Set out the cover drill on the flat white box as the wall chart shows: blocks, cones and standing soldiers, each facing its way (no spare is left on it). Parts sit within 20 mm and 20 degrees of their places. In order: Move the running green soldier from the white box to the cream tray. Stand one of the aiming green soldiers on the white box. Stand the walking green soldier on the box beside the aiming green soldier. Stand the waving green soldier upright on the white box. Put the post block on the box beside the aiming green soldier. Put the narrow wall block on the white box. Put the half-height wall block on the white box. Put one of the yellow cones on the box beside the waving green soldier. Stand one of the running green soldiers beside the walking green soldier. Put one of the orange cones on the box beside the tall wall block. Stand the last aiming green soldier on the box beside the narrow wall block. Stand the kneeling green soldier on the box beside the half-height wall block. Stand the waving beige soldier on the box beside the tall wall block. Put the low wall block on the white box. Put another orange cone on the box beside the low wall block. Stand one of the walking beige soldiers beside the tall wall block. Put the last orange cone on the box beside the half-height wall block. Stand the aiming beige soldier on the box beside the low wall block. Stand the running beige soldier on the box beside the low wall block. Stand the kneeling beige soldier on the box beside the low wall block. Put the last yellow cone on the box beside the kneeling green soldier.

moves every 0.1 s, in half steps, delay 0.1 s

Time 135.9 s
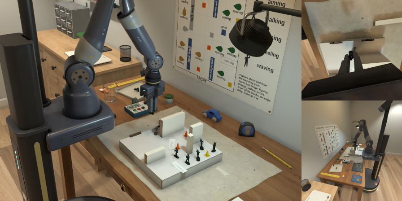C526 R502670574500600500568500573014e468535564

R523498375500510500500
R525500376497510500500
R523500378497508500500
R525500376497508500500
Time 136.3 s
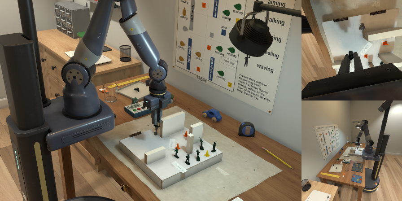C526 R507670544500600501574500567014e470536550

R523504378498510499500
R523522388498510499500
R520540405497508500500
R516558432
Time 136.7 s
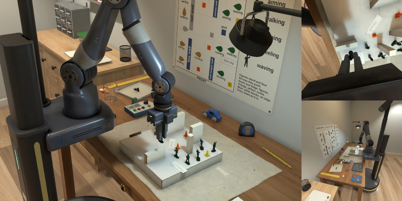C526 R512673519500600501578499562014e474540536

R509570457498502499500
R504570481500502500500
R502562494
R501542498
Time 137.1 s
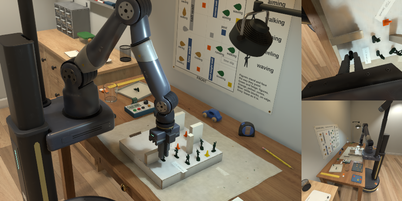C526 R513686511500600501580500561014e484550526

R500522500498500499500
R500510500
R499502502500500500508
hold
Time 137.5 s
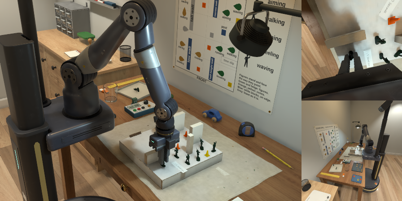C526 R514692511500600500580500560014e488555524

hold
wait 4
R499500502
R498502503
hold
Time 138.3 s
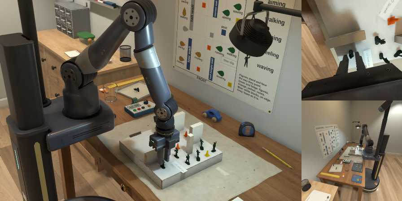C526 R514692511500600500580500560022e488555524

hold
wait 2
R500496500
R500480500
R500460500500500500503
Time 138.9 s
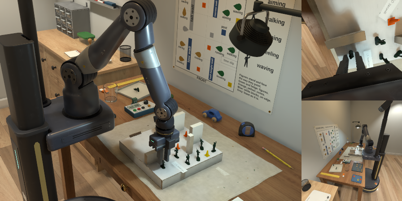C526 R514692512500600500580500560022e488555524

R499436502
R499418502500500500505
R500416500
R500426500
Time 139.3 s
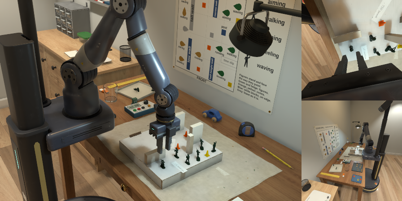C526 R514677512500600500580500560028e480546528

R500444500
R500464500
R500484500
hold
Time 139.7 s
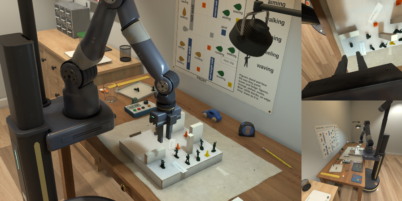C526 R514667512500600500580500561028e471539533

hold
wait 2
B497499500
B488496500
B475492500
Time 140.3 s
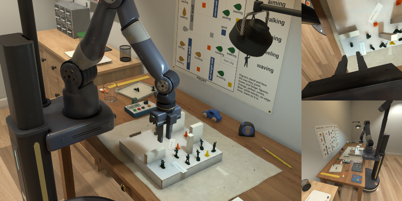C526 R513667511500600500580500561028e471539533

B462488500
B453484500
B447482500
B444481500
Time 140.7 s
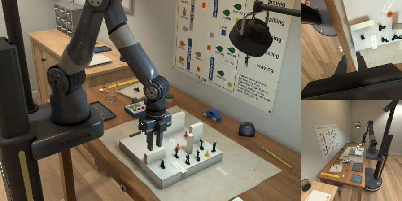C526 R503666496500600500580500561028e461539519

R498498499 B443482500
B447483499
B454485499
B462487500
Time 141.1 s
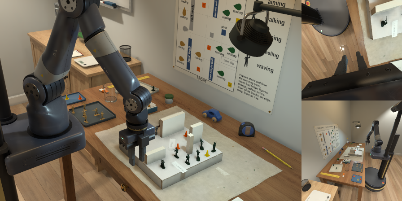C526 R488666475500600500580500560028e447539498

B474491500
B487496500
hold
hold
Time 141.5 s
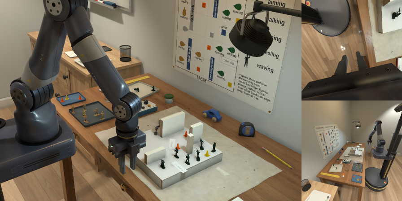C526 R482666466500600501580500560028e440539488

hold
hold
R490502520500510500500
R482504544500520500500
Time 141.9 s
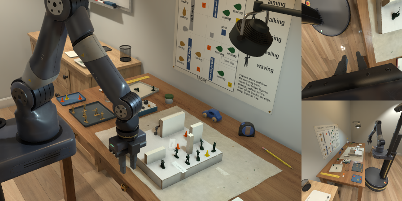C526 R482666467500600500580500560028e440539488

R472506571500530500500
R465508591500540500500
R458510603500546500500
R456510609500550500500
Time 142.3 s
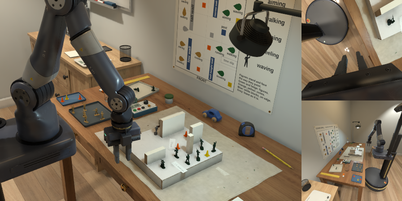C526 R477668481500600500591500541028e438536495

R455510611500552500500
R455510611500552500500
R454512613500552500500
R454512613501552498500
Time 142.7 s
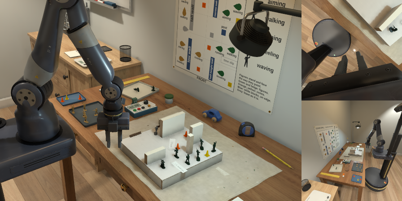C526 R466671508500600499600500499028e436534507

R455512611501550498500
R457512612502550501500
R456512614502552501500
R457510612503552500497
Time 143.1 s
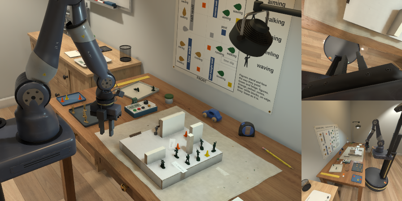C526 R456674533500600499592500461028e434534522

R456512614503552500500
R456512614503552500500
R456512614502552501500
R456512614502552501500
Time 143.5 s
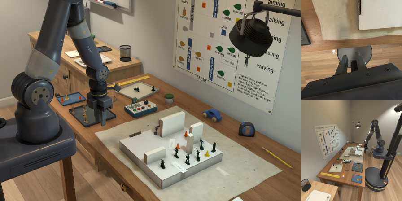C526 R446676557501600499570499429025e430537538

R456512614502552501500
R457512612503550500500
R457512612503550500500
R456512614502552501500
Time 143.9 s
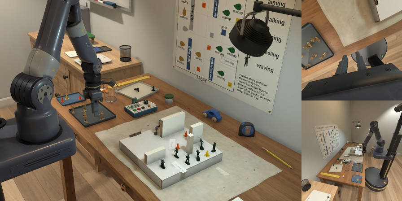C526 R437679582501600500538499408025e423541553

R456512614502552501500
R458512613503552500500
R457512615501552498500
R456512614500552500500
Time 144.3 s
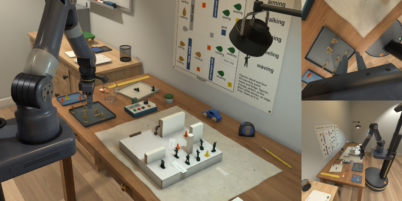C526 R427682606501600500500500400025e416548566

R457512612502550501500
R459512609503550500500
R461512600503548500500
R466512587503540500500
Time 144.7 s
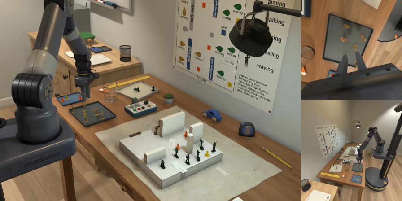C526 R417684630500600499463499407025e410558578

R475512564503530500500
R484510538502518501500
R493504517502508501500
hold
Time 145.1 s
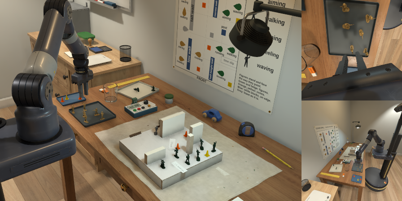C526 R412687642500600499446500416025e407567585

hold
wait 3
R501498496
hold
hold
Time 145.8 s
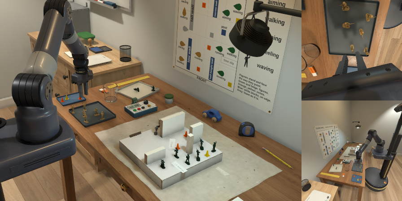C526 R412687643500600500445500416025e406567585

hold
R500522497500504500497
R500546497
R498560499500504500497
R500558500
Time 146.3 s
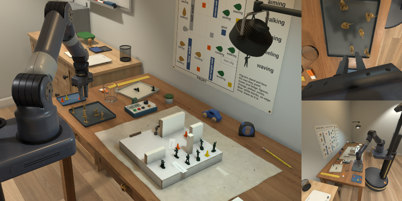C526 R412690643500600500444500417022e407570587

R500548500
R500532497
R500514497
hold
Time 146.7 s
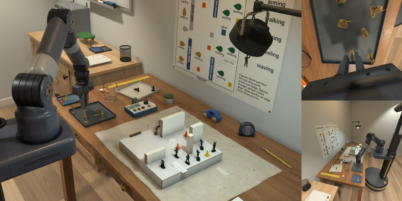C526 R412702643500600499443499418019e407578591

hold
R500498497500500500497
R500498497500500500496
hold
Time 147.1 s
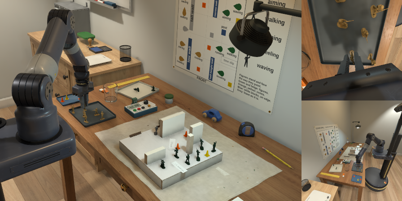C526 R412703643500600500443500418017e407578591

R501498498500500500497
hold
R501498498501500498497
hold
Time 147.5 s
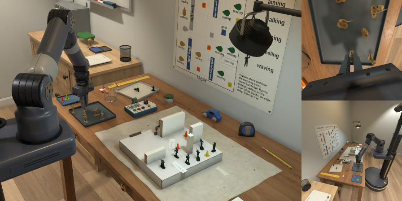C526 R412703643500600500443500418010e407578591

R500500497500500500500
R500496497
R500480497
R500460500
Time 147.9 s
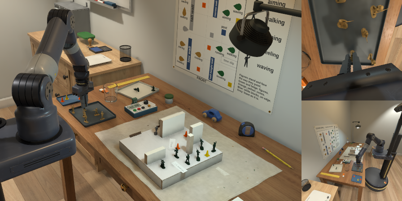C526 R412703643500600500443500418009e407578591

R500438500
R500428497
R500436497
R501456498
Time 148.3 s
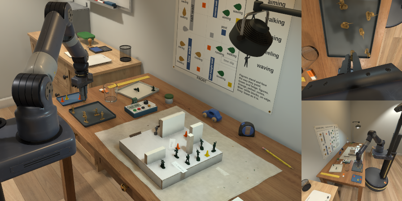C526 R412689643500600500443500418009e406570587

R501478498
hold
hold
hold
R506484495500498500500
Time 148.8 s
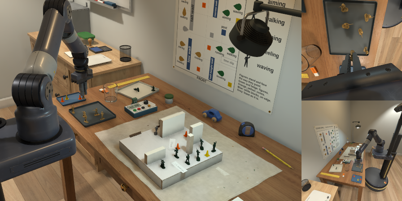C526 R412685643500600500443500418009e406566584

R517470490500494500500
R547472477500486500500
R576482464500478500500
R596492454500472500500
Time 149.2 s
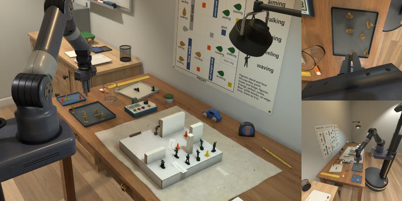C526 R419681640500600500449500414009e409563582

R606496451500468500500
R607500450499466502500
R608498448499466502500
R610498449500466500500
